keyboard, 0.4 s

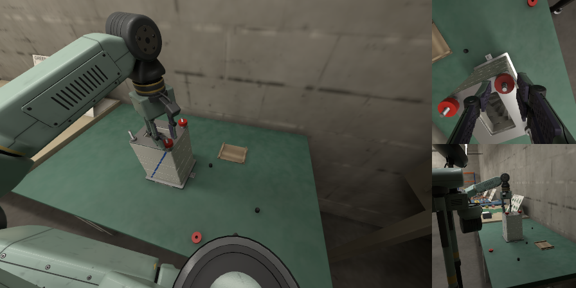R -146 310 332, -1 100 1, -66 0 -75, 39. Base. Camera 571, 0 71 70, 100 0 0

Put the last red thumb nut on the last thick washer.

> r29
